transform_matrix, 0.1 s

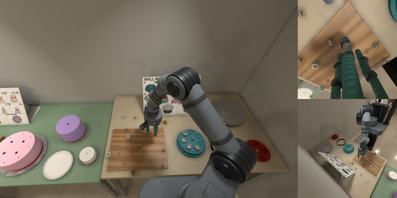R 473 128 94, 0 -1 -100, 0 -100 1, 40. Base. Camera 20 167 883, 68 -2 -73, -3 -100 0
matrix: 1.000 -0.002 -0.002 0.473 -0.002 -1.000 -0.007 0.128 -0.002 0.007 -1.000 0.094; gripper: 0.040
base: 0.000 0.000 0.000

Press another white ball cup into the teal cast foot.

matrix: 1.000 0.000 0.000 0.473 0.000 -1.000 0.001 0.180 0.000 -0.001 -1.000 0.091
